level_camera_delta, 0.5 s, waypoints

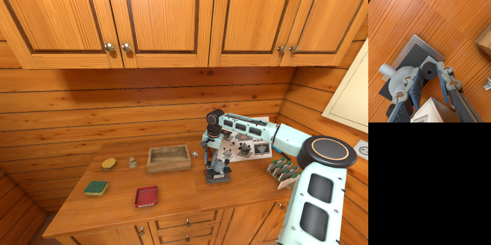R 148 534 517, 0 100 1, -88 0 47, 26. Base. Camera 662, 0 48 88, 100 0 0

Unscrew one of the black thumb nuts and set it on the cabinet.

R498501499500444500515 B500500500
